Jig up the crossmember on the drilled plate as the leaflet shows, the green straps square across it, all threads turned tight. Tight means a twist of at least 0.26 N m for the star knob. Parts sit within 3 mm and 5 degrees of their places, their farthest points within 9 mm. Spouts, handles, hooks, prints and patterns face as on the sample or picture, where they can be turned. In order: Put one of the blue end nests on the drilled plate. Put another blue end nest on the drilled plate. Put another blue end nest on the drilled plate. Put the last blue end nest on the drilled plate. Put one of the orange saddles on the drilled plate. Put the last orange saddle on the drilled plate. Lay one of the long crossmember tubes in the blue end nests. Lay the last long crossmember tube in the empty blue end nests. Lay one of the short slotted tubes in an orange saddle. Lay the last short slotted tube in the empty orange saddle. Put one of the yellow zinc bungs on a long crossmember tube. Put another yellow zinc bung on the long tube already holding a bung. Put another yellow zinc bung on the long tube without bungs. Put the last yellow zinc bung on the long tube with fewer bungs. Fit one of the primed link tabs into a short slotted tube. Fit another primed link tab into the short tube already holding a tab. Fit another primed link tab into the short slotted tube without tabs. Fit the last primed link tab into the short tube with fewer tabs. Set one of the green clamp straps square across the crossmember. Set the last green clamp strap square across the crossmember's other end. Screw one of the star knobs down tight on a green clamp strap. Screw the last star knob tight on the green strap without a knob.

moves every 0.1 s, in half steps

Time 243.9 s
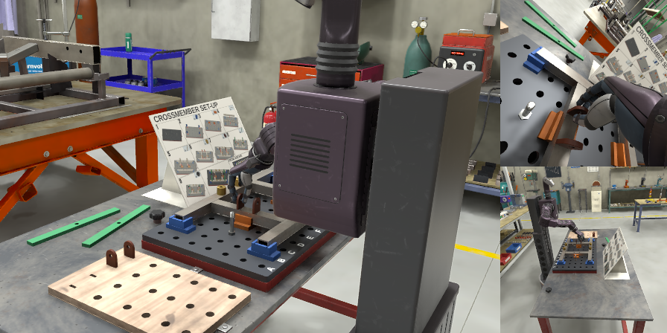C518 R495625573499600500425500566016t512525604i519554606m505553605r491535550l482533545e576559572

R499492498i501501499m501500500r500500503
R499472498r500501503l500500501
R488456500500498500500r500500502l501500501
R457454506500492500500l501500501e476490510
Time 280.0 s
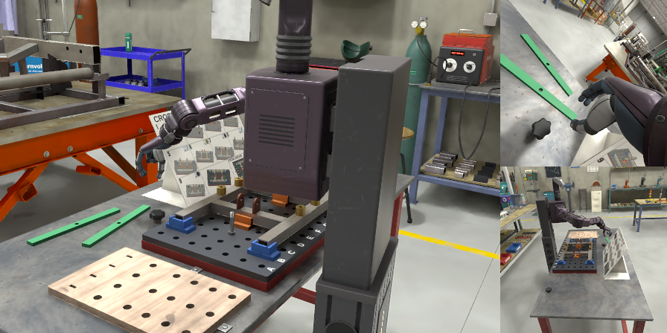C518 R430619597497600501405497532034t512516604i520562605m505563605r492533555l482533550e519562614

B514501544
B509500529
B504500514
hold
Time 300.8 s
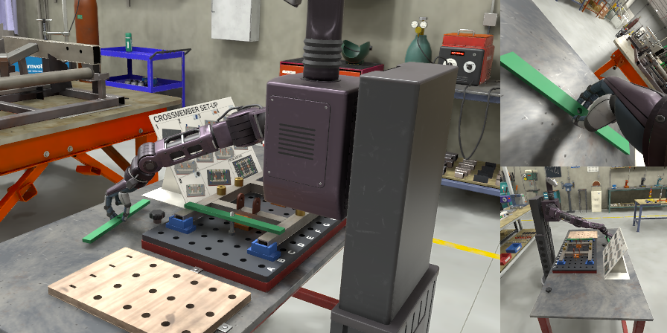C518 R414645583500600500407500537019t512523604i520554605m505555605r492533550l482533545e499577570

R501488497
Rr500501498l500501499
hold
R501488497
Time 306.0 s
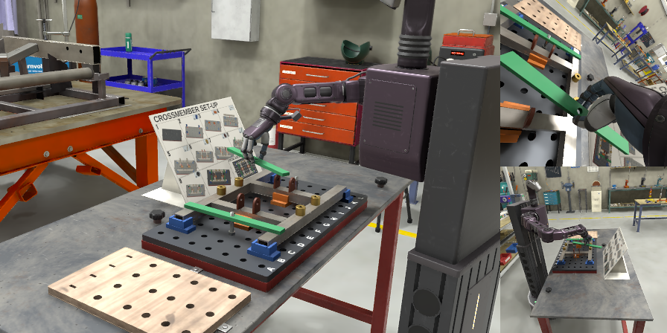C518 R509613625500600500416499446019t512523604i520554605m505555605r492535547l482535543e590564641

Rt501521492r500501499 B494453482
B495459484
B496467487
B497476491
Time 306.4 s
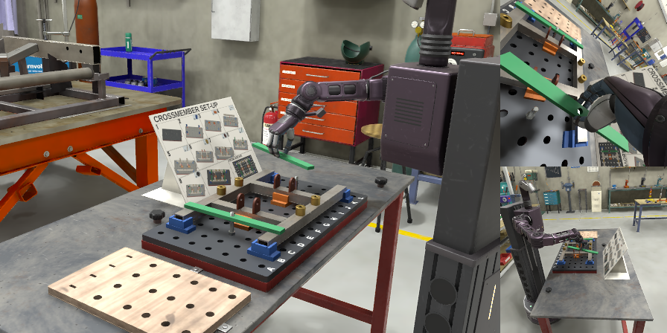C518 R526613639500600500413499450019t511523604i520554605m505555605r492536547l482535543e609564652

B498483494
B499492497
hold
hold
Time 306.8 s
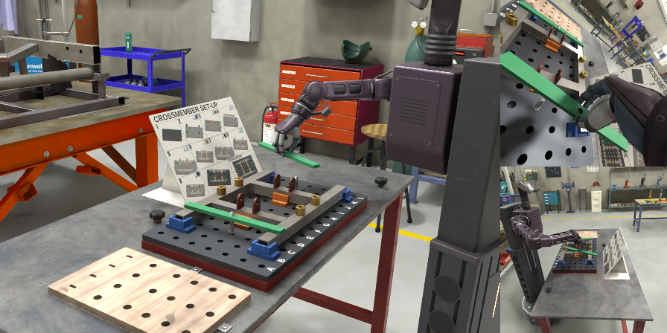C518 R529613641500600500413500451019t511523604i520554605m505555605r492536547l482535543e614564655

hold
hold
hold
Rt503521493i498489496m500490496
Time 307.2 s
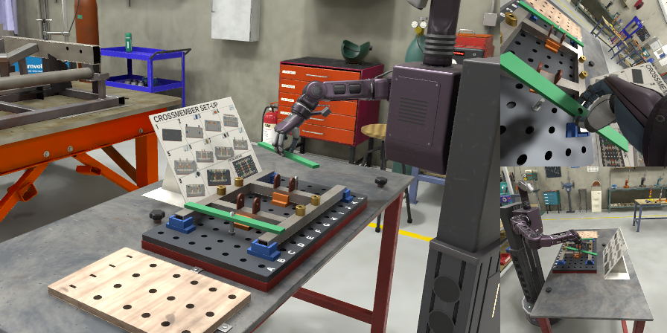C518 R529613641500600500413500451019t511523604i520554605m505555605r492536547l482535543e614564655

hold
hold
R503488493500496500500
R507480489500490500500
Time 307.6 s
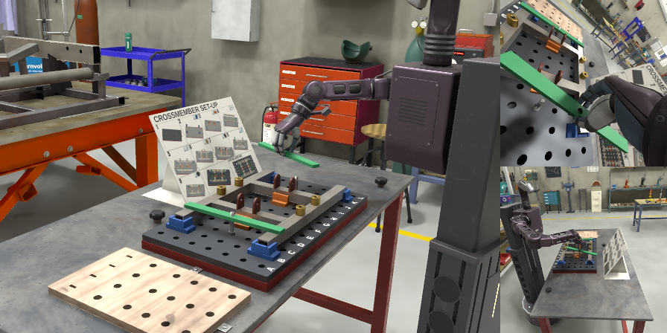C518 R529612640500600500414500449019t511523604i519554605m505555605r492536547l482535543e614564655

R510480482500484500500
R511484476500480500500
R514488473500474500500
R516490469500470500500
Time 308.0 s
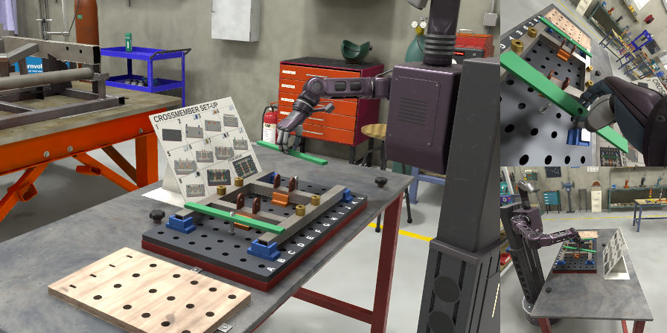C518 R532610636500600499423499437019t511523604i519554605m505555605r492536547l482535543e614563655

R518496468500468500500
R518500468500468500500
R517506471500472500500
R515514472500474500500
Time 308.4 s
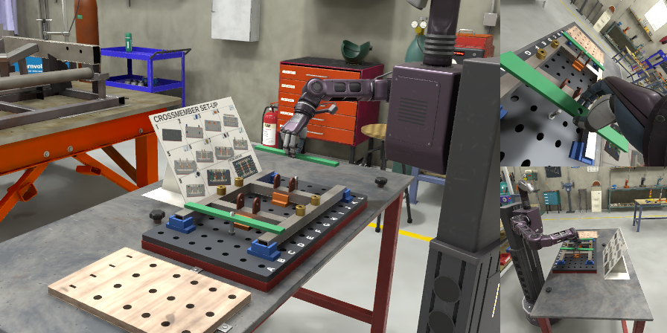C518 R535611631500600499437499422019t511523604i519554605m505555605r492536547l482535543e614565654

R513526475500478500500
R509534480500482500500
R506536487500488500500
R505534492e498512497
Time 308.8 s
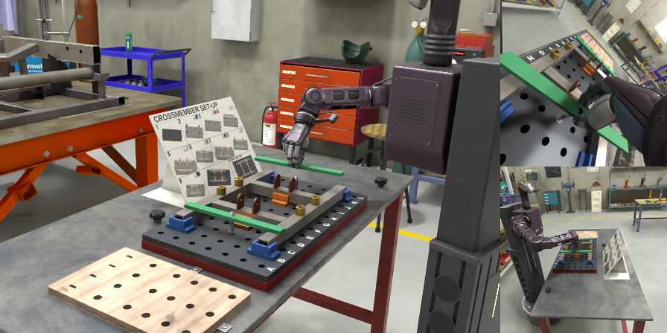C518 R537618628500600499446499416019t511523604i519554605m505555605r492536547l482535543e613569653

R501526494
R500516496
R501508497t504521493
R501502497
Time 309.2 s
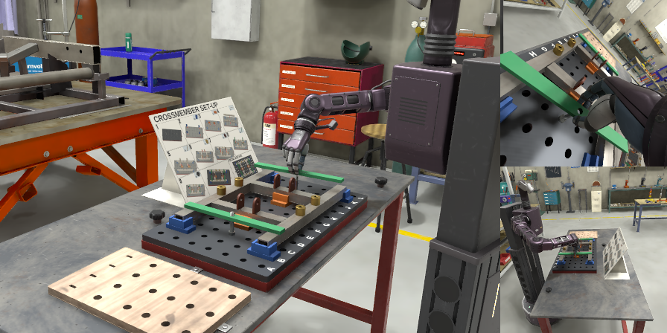C518 R537623627500600499446499416019t512523604i519554605m505555605r492536547l482535543e613571653

R501498497
hold
R501496497
hold
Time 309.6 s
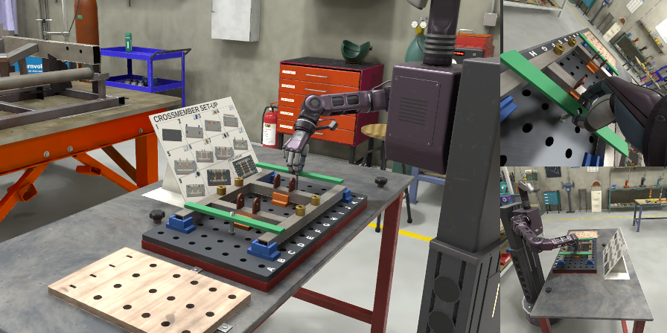C518 R537623627500600499446499416019t513523604i519554605m505554605r492536547l482535543e613571653

hold
hold
R497496495503498501500
R494496494
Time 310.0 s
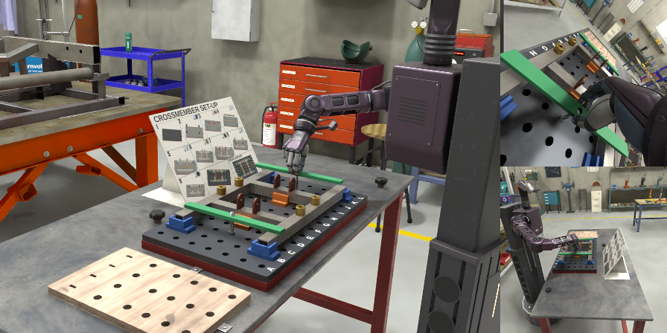C518 R537623627499600500447500415019t513523604i519554605m505554605r492536547l482535543e612571653

hold
R498496497t501522493m500491497
hold
hold
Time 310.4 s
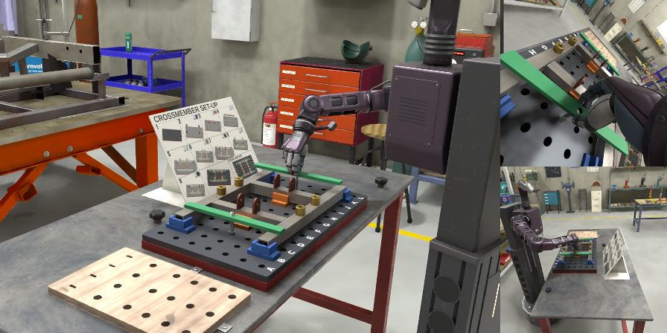C518 R536623627499600500447500415019t512523604i519554605m506555605r492536547l482535543e612571653

R500496496
hold
hold
R501496497
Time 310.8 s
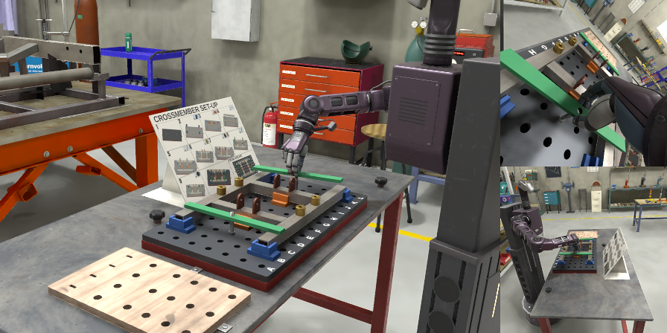C518 R536623627499600500447500415019t511523604i519554605m506555606r492536547l482535543e612571653

hold
hold
R502494496501502502500
R502496496499504503500
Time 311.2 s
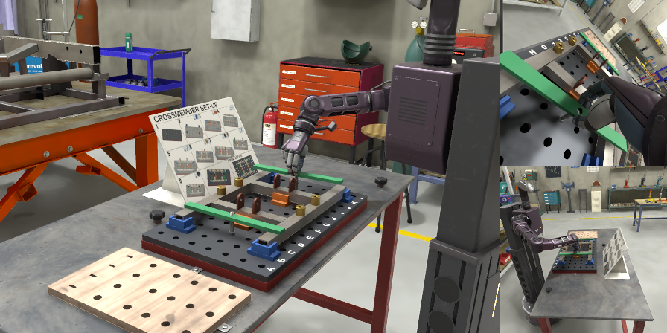C518 R536623627499600500446500416019t511523604i519554605m506555606r492536547l482535543e612571653

R503500498499504503500
R502506499t503521493m499490495
R501510497
R500514496
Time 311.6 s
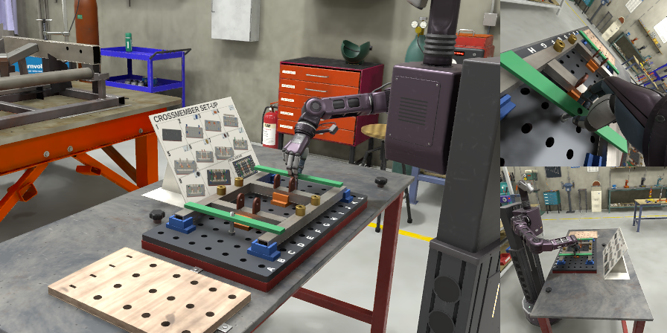C518 R537626627498600500445499416019t512523604i519554605m505555605r492536547l482535543e613573653

R501516497
R501516497
R501510497
hold
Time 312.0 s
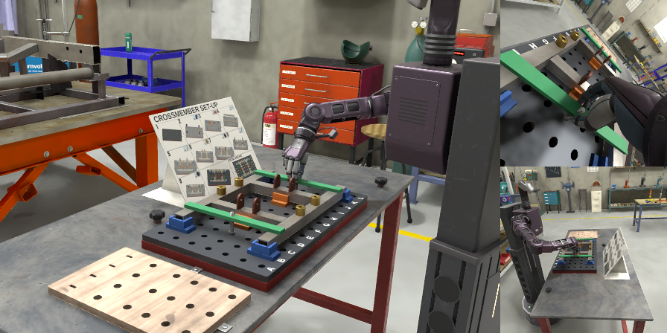C518 R537629627498600500445499416019t512523604i519554605m505555605r492536547l482535543e613575652

R501498497
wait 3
R499500498t501511497i499494498m500495498
Rt500499500i500499500m500499500
Rt500498500i500502500m500502500
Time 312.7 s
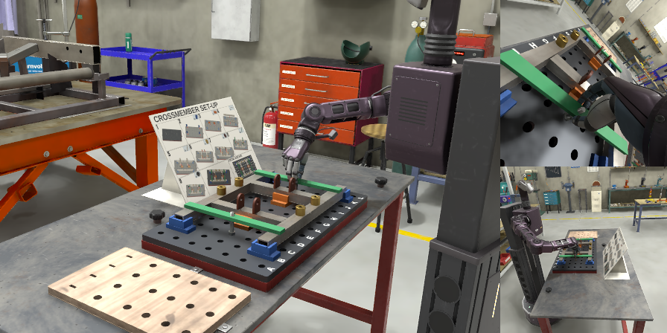C518 R537629627498600500445499416021t512522604i519555605m506555605r492536547l482535543e613575652

R501498497t500496500i500504500m500504500
Rt500496500i500505500m500505500
Ri500503500
Ri500502500r500499501l501498502
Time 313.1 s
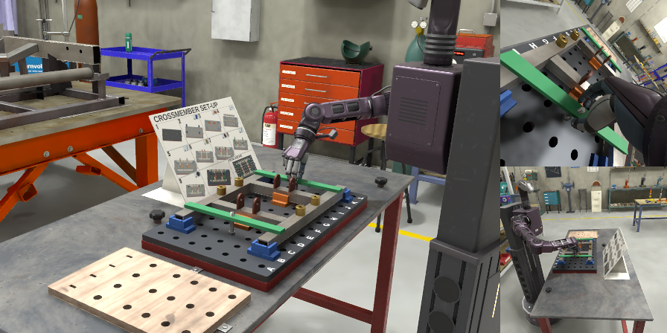C518 R537629627498600500445499416030t512517604i519559605m506560605r492536547l482535543e613575652

Rt501500500r500498505l501498504
R502490499t501492500i500510500m500509500r500499504l500499503
R509470504500502500500r500499506l500500502
R528454515500504500500l500500501
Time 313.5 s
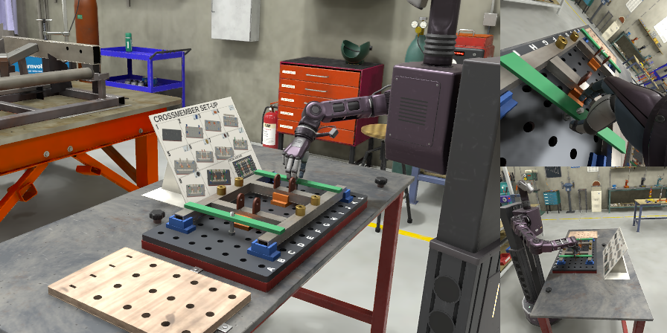C518 R537628627498600500445499416039t513514605i519565605m506565605r492534551l482533546e614574652

R557452535500510500500r500500504l500500501
R579464552500514500500r500500502l500500501e591470517
R595480561500516500500l500500501e601474510
R599492563499516498500l500500501e603480502
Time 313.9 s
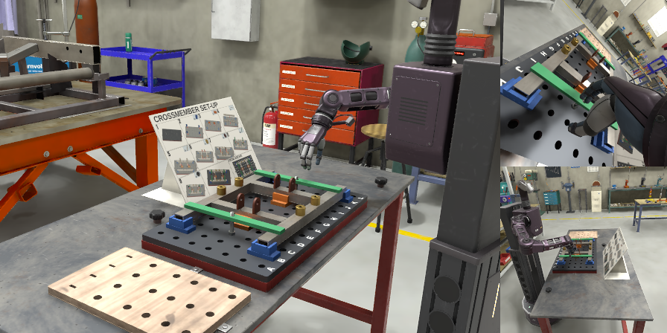C518 R551620637497600500438499421048t513509604i519569605m506569605r492534555l482533547e630568655

R599498563501516497500l500500501
R597498564501516497500l501500502
R599498563499516498500
R599500563499516498500
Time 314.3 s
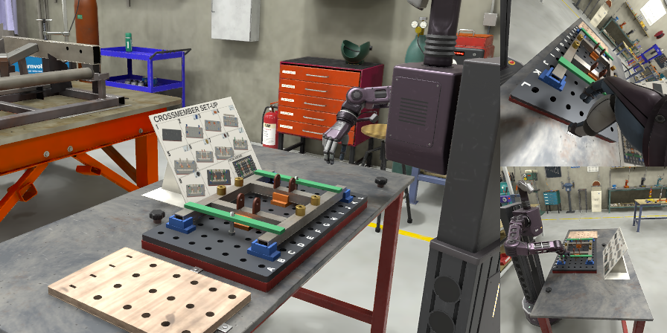C518 R569619649498600500431499428048t513509604i519569605m506569605r492534555l482533549e649565653

R597500564501516497500l500500501
R597500564501516497500
R598498566501516497500
R600502565502516499500
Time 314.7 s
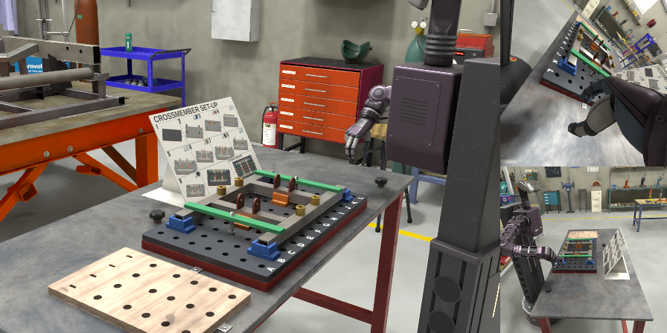C518 R591619663499600500422499437048t513509604i519569605m506569605r492534555l482533550e663562648

R598506566502516499500
R591522559499514498500
R577546551499512498500e512498493
R558564539501510497500
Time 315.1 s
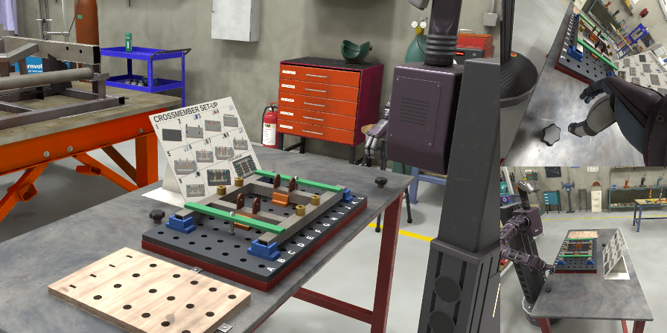C518 R609624675499600500416499445048t513509604i519569605m506569605r492534555l482533550e670561645

R535572525
R515564509502502499500
R506548501
R502530499
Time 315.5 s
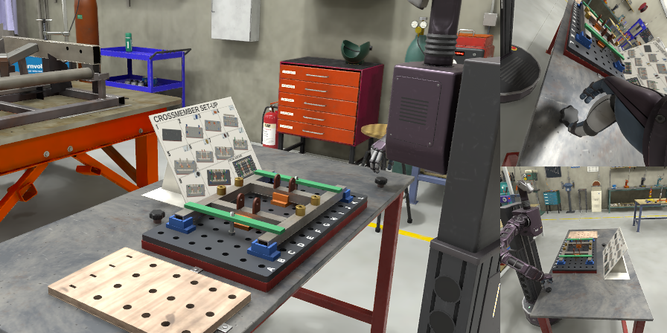C518 R614636679500600500415500447048t513509604i519569605m506569605r492534555l482533550e668565646

R499516498
hold
hold
R499500498
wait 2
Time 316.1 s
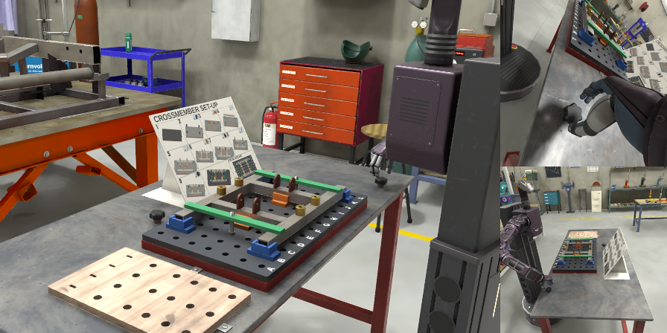C518 R614639679500600500415500447048t513509604i519569605m506569605r492534555l482533550e667566646

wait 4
R498498497
hold
hold
hold
R497512499
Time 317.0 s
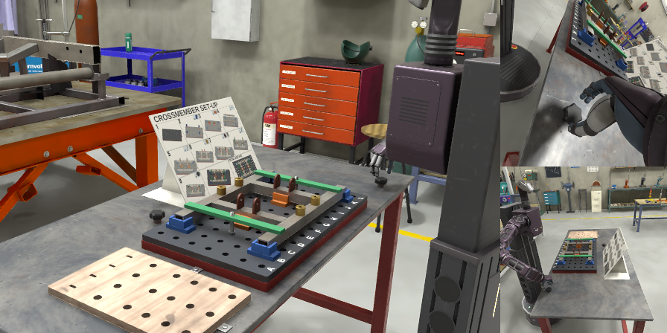C518 R614639679500600500415500447048t513509604i519569605m506569605r492534555l482533550e667566646

R496526500
R496532500
R497526499t500505500i501495500m500495500
R499516498
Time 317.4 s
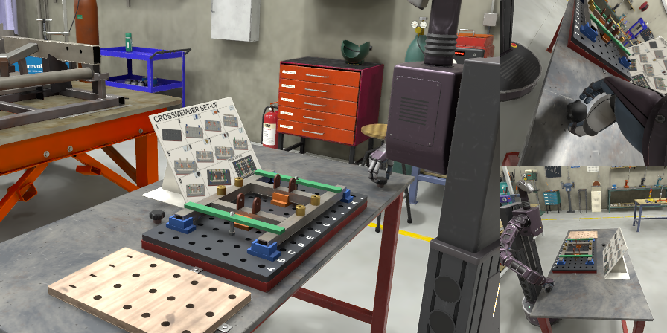C518 R613644679500600500415500447044t513511605i520567605m506567605r492534555l482533550e664568646

R501508497t500505500i500495500m500495500
Rt500504500i500495500m500495500
Rt500504500i500495500m500495500
Rt500504500i500495500m500495500
Rt500501500i499500500m500499500
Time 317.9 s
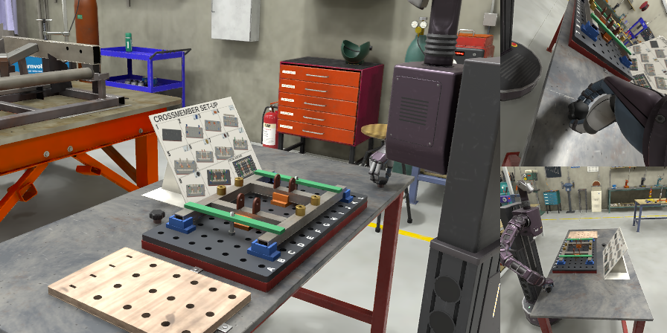C518 R614645679500600500415500447034t513515605i520561605m506561606r492534555l482533550e664569646

Rt500509498i499497499m500496498r500500499l500500499
R499498498t501518496i499493498m499493497r500500498l500500498
R499492498t502523494i499490498m499490496r500500497
R499484498i499490498l501500498
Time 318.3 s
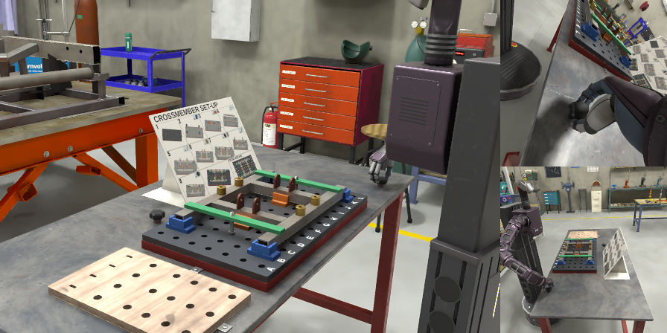C518 R614645679500600500415500447032t513517604i519561605m505561605r492534553l482533549e664569646

R499474498t502522494i499489498m500489497r500500498l501500498
R499472498i499488498r500500498
R499478498t501522494r500500498l500500498
hold
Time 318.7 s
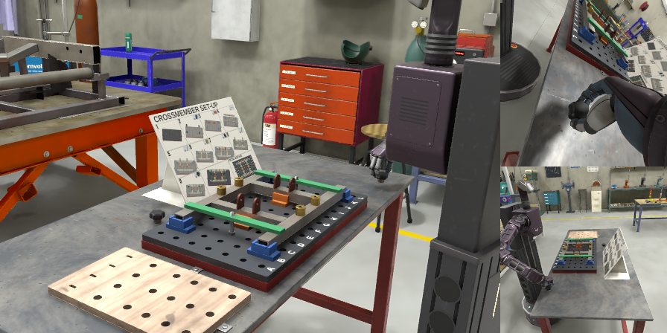C518 R614640679500600501415500447031t513517604i519561605m505561605r492534551l483533546e666567646

Rr500500498l500500498
hold
hold
R498480497r499501498l500501499
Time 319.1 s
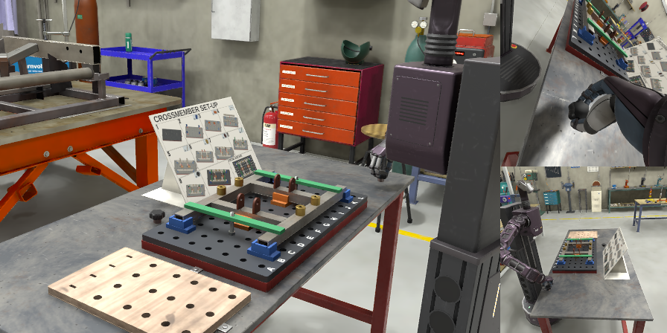C518 R614640679500600500415500447031t512517604i519561605m505561605r492533549l482533545e666567646

R498460497
R501448497
R501452497
R499470498r500501499l500501499
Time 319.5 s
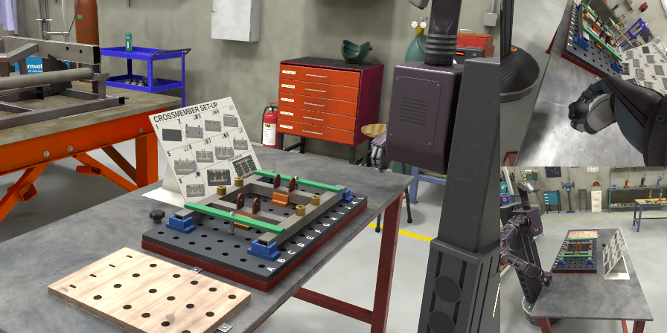C518 R614631679500600501415500447031t512517604i519561605m505561605r491534548l482534544e669563645

R499488498
hold
R499498498
hold
B500503500
B502512500
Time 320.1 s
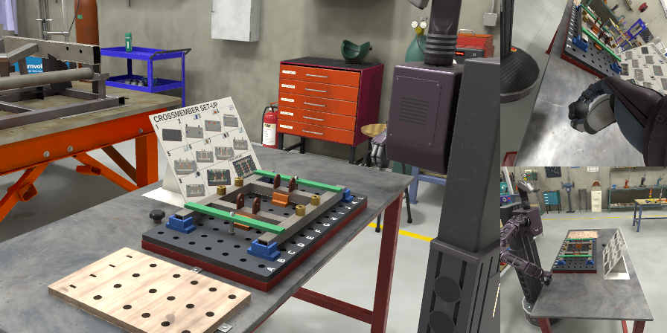C518 R614630679500600500415500447031t512517604i519561605m505561605r492535547l482535543e669563645

B504525500
B506538500
B507549500
B508557500
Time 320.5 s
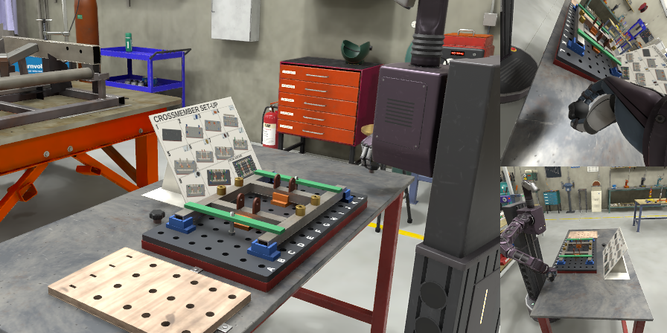C518 R601630671500600500415500447031t512517604i519561605m505561605r492535547l482535543e657563636

B508562499
B509563499
B509562500
B508558500
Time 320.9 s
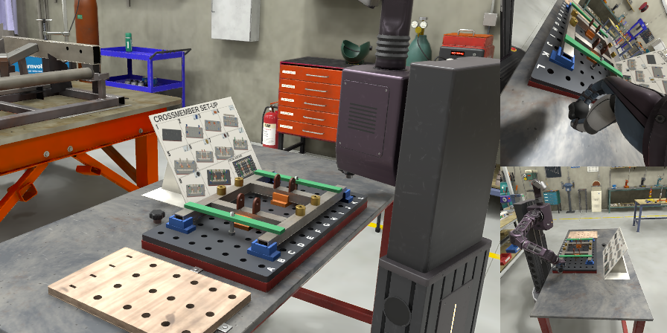C518 R579630655500600501415500447031t512517604i519561605m505561605r492535547l482535543e634563621

B507551500
B506542500
B504530500
B503518500
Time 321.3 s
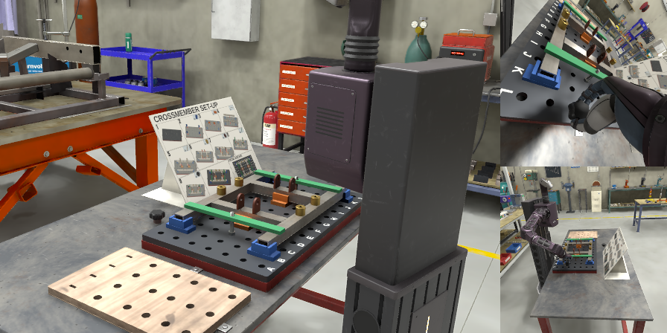C518 R563630644500600501415501447031t512517604i519561605m505561605r492535547l482535543e619563610

hold
hold
hold
hold
